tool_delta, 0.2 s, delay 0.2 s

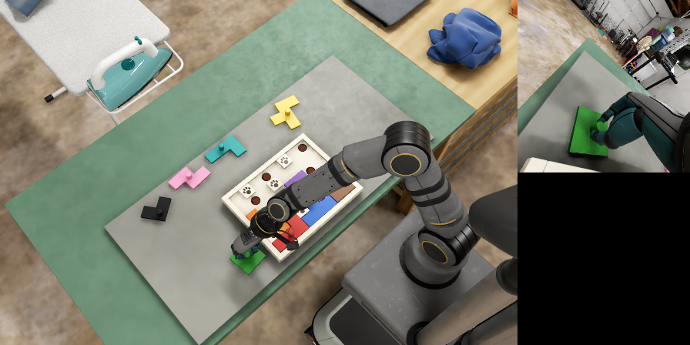R -69 1287 439, 0 100 0, -93 0 -37, 4, tips 13 26 104, 14 50 105, 5 36 60. Base. Camera 1323, -3 89 46, 100 3 0

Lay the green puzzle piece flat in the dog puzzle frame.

R498497466500500500496t501510496i501489497m500500495 B500500500
